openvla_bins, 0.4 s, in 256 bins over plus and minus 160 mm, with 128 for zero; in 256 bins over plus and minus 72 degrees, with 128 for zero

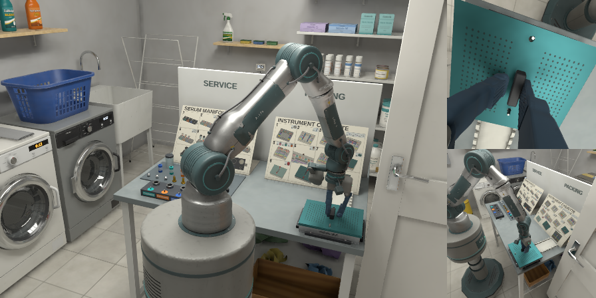R 397 235 1407, -2 93 38, -94 -15 32, 22. Base. Camera 786, 2 -93 -37

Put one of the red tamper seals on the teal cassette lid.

124 106 118 128 131 129 63 128 128 128
